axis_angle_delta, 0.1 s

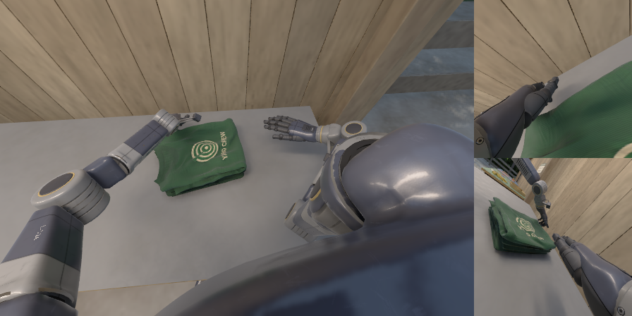R 382 -393 123, 36 24 -90, 74 51 44, 29, tips 56 104 74, 27 144 97, 5 153 102, -18 144 97, -40 123 85. L 674 -54 66, 8 -1 -100, -98 18 -8, 0, tips 64 -96 79, 23 -81 105, 5 -84 111, -13 -78 106, -32 -69 91. Base. Head -28 58. Camera 95 -34 688, 46 -25 -85, -47 -88 0

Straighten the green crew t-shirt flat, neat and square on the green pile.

right position: 0.0 0.0 0.0; gripper: 2.9; thumb: 0.0 0.0 0.0; index: 0.0 -0.1 0.0; middle: 0.0 0.0 0.0; ring: 0.0 0.0 0.0; little: 0.0 0.0 0.0
left position: -0.4 0.2 -0.9; rotation: 0.04 0.04 -1.00 1.5; gripper: 0.1; thumb: 0.0 0.0 0.0; index: 0.0 0.0 0.0; middle: 0.0 0.0 0.0; ring: 0.0 0.0 0.0; little: 0.0 0.0 0.0
base: 0.0 0.0 0.0
head: 0.1 0.0
